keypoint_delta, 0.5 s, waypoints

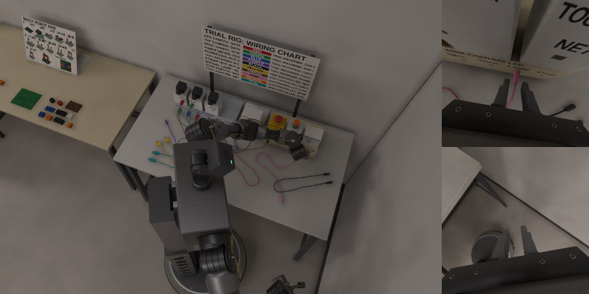R 290 1710 203, 37 91 19, 45 1 -90, 24. L 422 1783 934, 20 86 47, 92 0 -40, 25. Base. Camera 1874, -1 88 48, 100 1 0

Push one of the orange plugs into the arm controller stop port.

R478548501520495493510494489 L427464471545483484553483514 B500500500
